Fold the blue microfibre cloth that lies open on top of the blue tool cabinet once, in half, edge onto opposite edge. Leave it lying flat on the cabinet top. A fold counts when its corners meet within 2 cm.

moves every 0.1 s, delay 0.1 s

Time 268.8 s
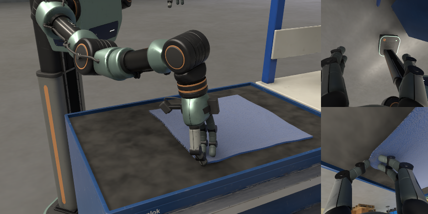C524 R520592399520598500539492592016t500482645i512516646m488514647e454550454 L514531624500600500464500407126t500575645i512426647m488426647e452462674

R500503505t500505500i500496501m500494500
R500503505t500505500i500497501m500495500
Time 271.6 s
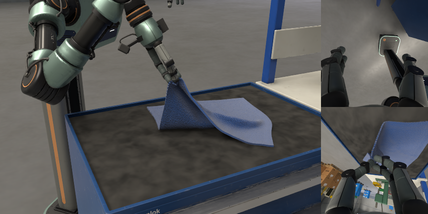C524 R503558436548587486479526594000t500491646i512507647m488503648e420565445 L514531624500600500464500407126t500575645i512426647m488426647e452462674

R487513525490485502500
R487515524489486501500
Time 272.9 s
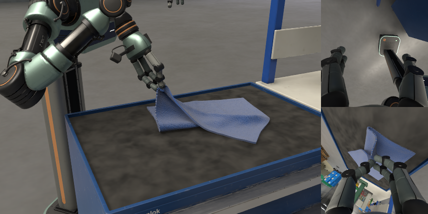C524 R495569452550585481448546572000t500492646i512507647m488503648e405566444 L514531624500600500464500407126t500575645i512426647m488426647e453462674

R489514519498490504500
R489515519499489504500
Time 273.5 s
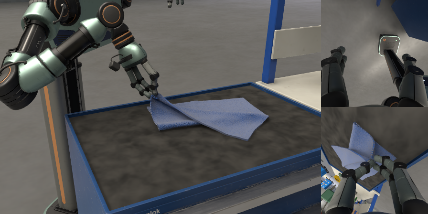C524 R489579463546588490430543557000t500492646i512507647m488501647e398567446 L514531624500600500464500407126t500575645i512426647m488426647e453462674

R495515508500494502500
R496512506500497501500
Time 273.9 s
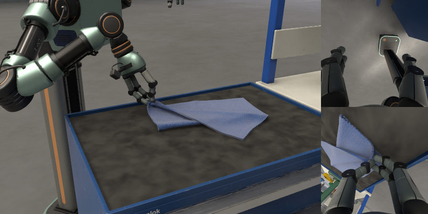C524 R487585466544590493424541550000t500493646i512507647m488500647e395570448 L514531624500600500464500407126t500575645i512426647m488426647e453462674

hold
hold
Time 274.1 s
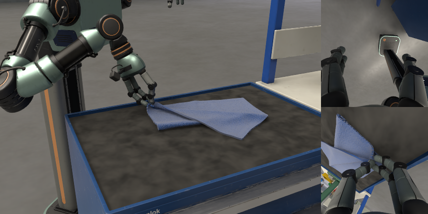C524 R487586467544590493424541550000t500493646i512507647m488500647e395570448 L514531624500600500464500407126t500575645i512426647m488426647e453462674

R499498502t500503498i500498499m500500499
R499497504501500501500t500494500i500506500m500510501
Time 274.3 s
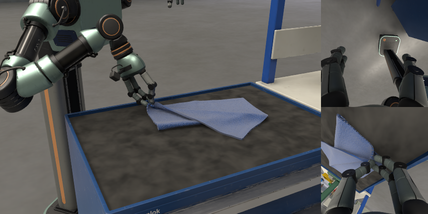C524 R487586467544590493424541550000t500492646i512507647m488500647e395570448 L514531624500600500464500407126t500575645i512426647m488426647e453462674

R498496506t500484500i500515500m500517500
R497496508t500481500i500518500m500522500
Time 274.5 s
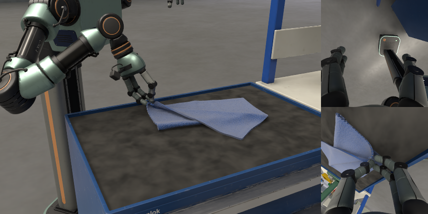C524 R487586468543590494424540551000t500490646i512509647m488504647e396572449 L514531624500600500464500407126t500575645i512426647m488426647e453462674

R496496511500499501500m500519500
R496494512m500512500
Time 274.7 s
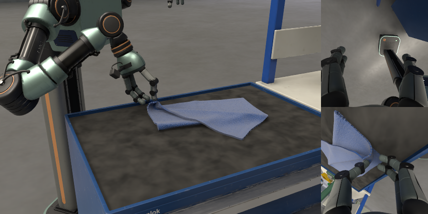C524 R486585469543590494424540551025t500477646i512521647m488517647e397574450 L514531624500600500464500407126t500575645i512426647m488426647e453462674

R497490511501500501500
R497487509502500501500
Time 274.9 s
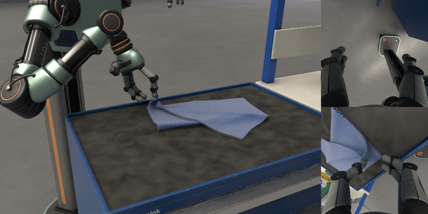C524 R486584472542590495423539550035t500473646i512525647m488525647e401578453 L514531624500600500464500407126t500575645i512426647m488426647e453462674

R500483504504499501500
R504479497506499501500
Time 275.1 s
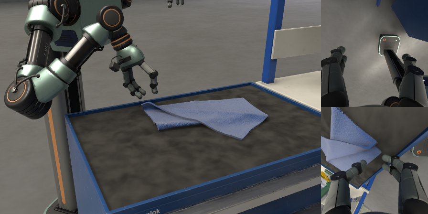C524 R486581474542591497422537551036t500473646i512526647m488526647e404579454 L514531624500600500464500407126t500575645i512426647m488426647e453462674

R512476489507502499500
R520476483507506496500
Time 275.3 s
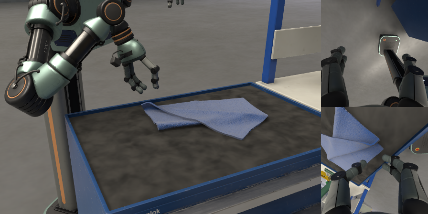C524 R487576473541591501422535552036t500473646i512526647m488526647e406576451 L514531624500600500464500407126t500575645i512426647m488426647e453462674

R527480478507510496500
R533484474509513496500
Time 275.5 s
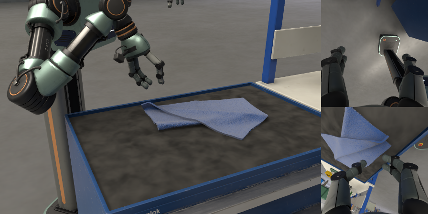C524 R492571468544590503426534558036t500473646i512526647m488526647e409573449 L514531624500600500464500407126t500575645i512426647m488426647e453462674

R535489472510513497500
R536493471511513498500
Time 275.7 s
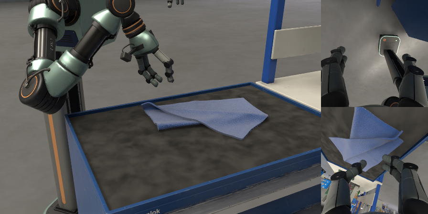C524 R500569462547588506433531568036t500473646i512526647m488526647e416574450 L514531624500600500464500407126t500575645i512426647m488426647e452462674

R535496471511513499500
R537498470511514500500
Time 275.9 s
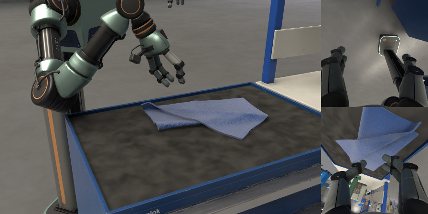C524 R508568456548587509440525576036t500473646i512526647m488526647e423574452 L514531624500600500464500407126t500575645i512426647m488426647e453462674

R537501471509514501500
R537503471509514503500
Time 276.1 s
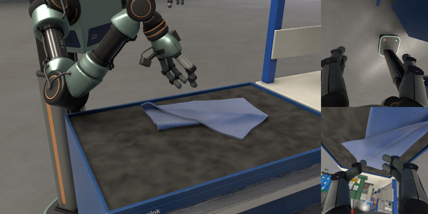C524 R515567450548587511448518583036t500473646i512526647m488526647e431574454 L514531624500600500464500407126t500575645i512426647m488426647e452462674

R536504471509514505500
R534505473508513507500
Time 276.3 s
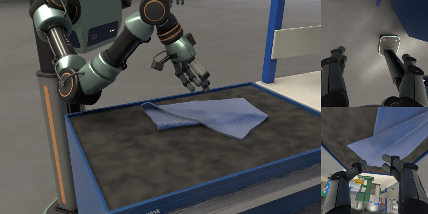C524 R523568444547587513456511589036t500473646i512526647m488526647e439572457 L514531624500600500464500407126t500575645i512426647m488426647e452462674

R533507474507513509500
R529508477506512511500
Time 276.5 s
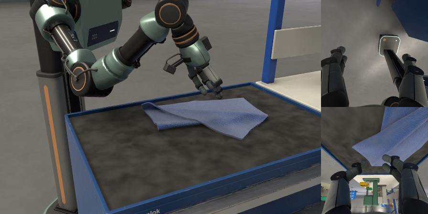C524 R531570438543589515464502593036t500473646i512526647m488526647e448567459 L514531624500600500464500407126t500575645i512426647m488426647e452462674

R524509481504510511500
R520509484503508510500
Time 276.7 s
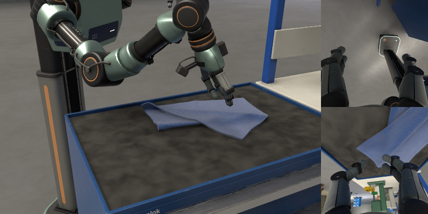C524 R537572433537592516472494596036t500473646i512526647m488526647e456561461 L514531624500600500464500407126t500575645i512426647m488426647e452462674

R517511486502507509500
R515515487500505507500
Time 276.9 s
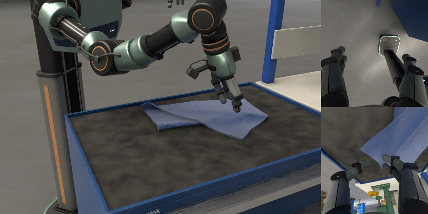C524 R541574430531594517477490597036t500473646i512526647m488526647e462553462 L514531624500600500464500407126t500575645i512426647m488426647e452462674

R511516490499503505500
R504509495499502502500
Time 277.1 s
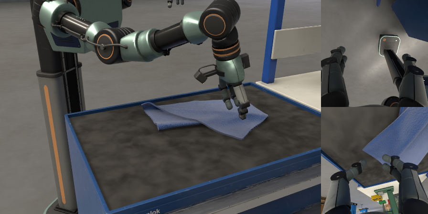C524 R544578427526595517480488597036t500473646i512526647m488526647e466545464 L514531624500600500464500407126t500575645i512426647m488426647e452462674

hold
hold
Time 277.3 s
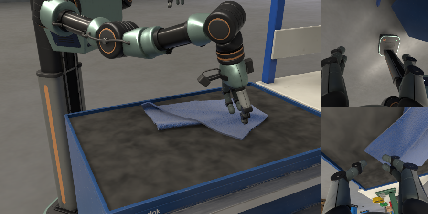C524 R545579427525595516482488598036t500473646i512526647m488526647e468541464 L514531624500600500464500407126t500575645i512426647m488426647e452462674

hold
hold
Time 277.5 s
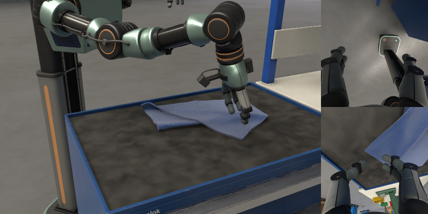C524 R545579426525595516482489598036t500473646i512526647m488526647e468541464 L514531624500600500464500407126t500575645i512426647m488426647e452462674

hold
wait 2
R498508501
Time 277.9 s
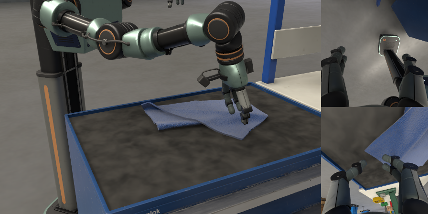C524 R545579426526595516482489598036t500473646i512526647m488526647e468541464 L514531624500600500464500407126t500575645i512426647m488426647e452462674

R498516501
R499521501
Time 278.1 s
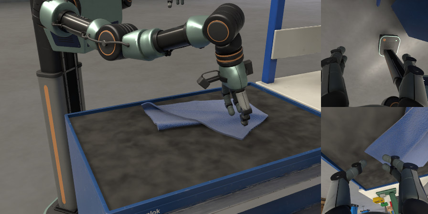C524 R545582427526595516482489598036t500473646i512526647m488526647e468542464 L514531624500600500464500407126t500575645i512426647m488426647e452462674

R500518501
R499517502
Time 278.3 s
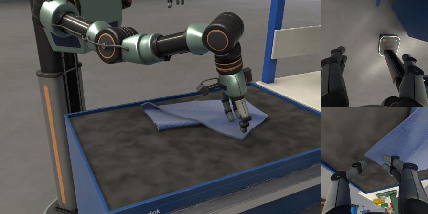C524 R545586426526595516482489598036t500473646i512526647m488526647e467544464 L514531624500600500464500407126t500575645i512426647m488426647e452462674

R498513501
R498510501
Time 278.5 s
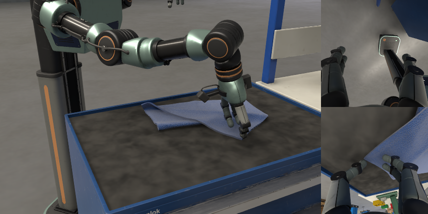C524 R545590427525595516482489598036t500473646i512526647m488526647e467546465 L514531624500600500464500407126t500575645i512426647m488426647e452462674

R498508501
hold
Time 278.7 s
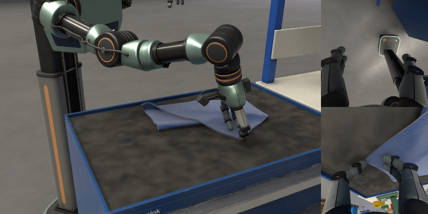C524 R545591427526595515482489598036t500473645i512526647m488526647e467547465 L514531624500600500464500407126t500575645i512426647m488426647e452462674

hold
R499504501
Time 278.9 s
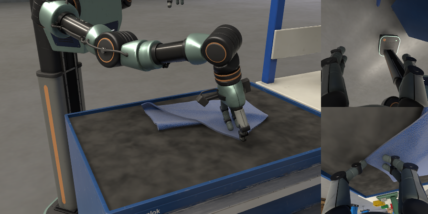C524 R545591427526595515482490598036t500473645i512526647m488526647e466548465 L513531624500600500464500407126t500575645i512426647m488426647e452462674

hold
hold
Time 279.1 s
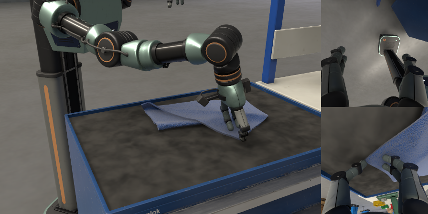C524 R545592427526595515482490598035t500474645i512526647m488526647e467547465 L514531624500600500464500407126t500575645i512426647m488426647e452462674

R498503503t500503501i500495500m500496500
R498503504t500504501m500495500
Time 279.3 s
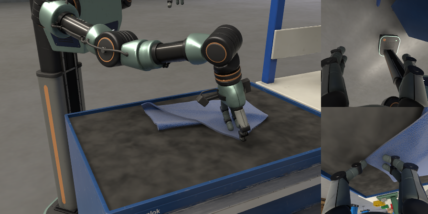C524 R545592427526595515482490598035t500474645i512526647m488526647e467547465 L514531624500600500464500407126t500575645i512426647m488426647e452462674

R498503505i500495500m500495500
R497503506t500505500i500495500m500495500
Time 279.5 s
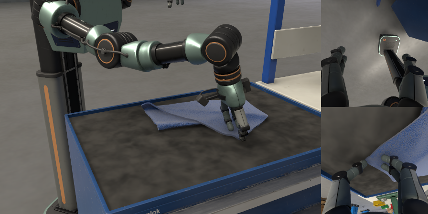C524 R545591427526595515482490598030t500475646i512523647m488522647e466548465 L514531624500600500464500407126t500575645i512426647m488426647e452462674

R497503506t500506500i500495500m500495500
R497503506t500506500i500495500m500495500
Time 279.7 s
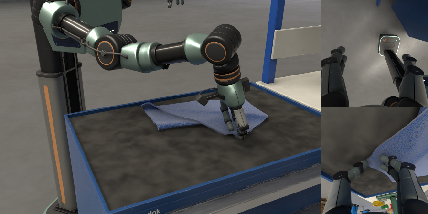C524 R545591428526595515482490598025t500477646i512519647m488520647e466549465 L514531624500600500464500407126t500575645i512426647m488426647e452462674

R498503506t500505500i500495500m500495500
R498503506t500505500i500495500m500495500
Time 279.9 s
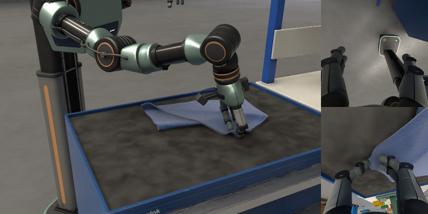C524 R545592429526595515482490598019t500481646i512516646m488517647e466551465 L514531624500600500464500407126t500575645i512426647m488426647e452462674

R498503505t500505500i500496500m500495500
R498502505t500505500i500496501m500495500
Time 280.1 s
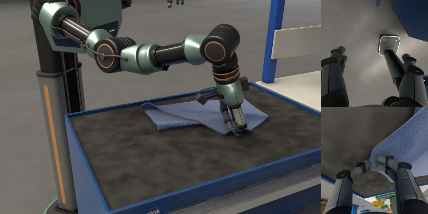C524 R545592430526595515482490598013t500484646i512513646m488514647e466552466 L514531624500600500464500407126t500575645i512426647m488426647e452462674

R498502504t500505500i500497501m500495500
R498502503t500505500i500497501m500495500
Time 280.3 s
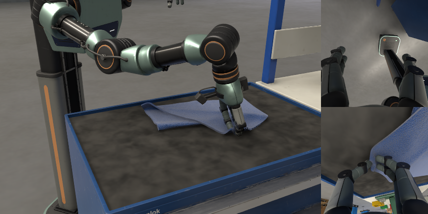C524 R544592430526595515482489598007t500487646i512509646m488511647e466552466 L514531624500600500464500407126t500575645i512426647m488426647e452462674

Rt500505500i500497501m500494500
Rt500506500i500497501m500494500
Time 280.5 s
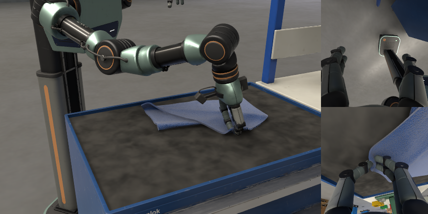C524 R544592431526595515482489598004t500488646i512508646m488510647e465553466 L514531624500600500464500407126t500575645i512426647m488426647e452462674

Rt500502499i500496500m500493499
R499502501i500499500m500491499
R499495502501500501500t500507497i500497499m500494497
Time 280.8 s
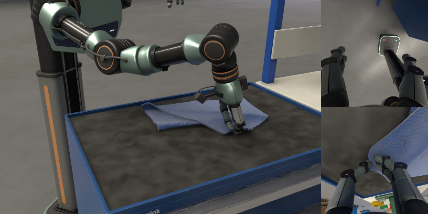C524 R544591431526595515482489598003t500488647i512507647m488508648e465553466 L514531624500600500464500407126t500575645i512426647m488426647e452462674

R500486503502501501500t500512496i500495498m500493496
R501476505503504502500t500514495i500494497m500493495
